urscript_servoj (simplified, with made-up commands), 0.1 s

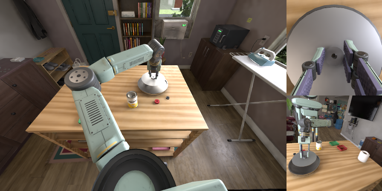R joints -30 102 84 95 95 78 -48, 815 -206 98, 38 -14 -92, -33 -94 0, 31. Torso joints 560. Base. Camera 235 -15 520, 67 -13 -73, -19 -98 0
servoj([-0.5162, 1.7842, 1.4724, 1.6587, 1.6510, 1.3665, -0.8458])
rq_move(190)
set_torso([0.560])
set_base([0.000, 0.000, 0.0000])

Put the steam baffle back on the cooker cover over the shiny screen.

servoj([-0.5172, 1.7785, 1.4788, 1.6634, 1.6582, 1.3605, -0.8495])
rq_move(206)
set_base([0.000, 0.000, -0.0001])
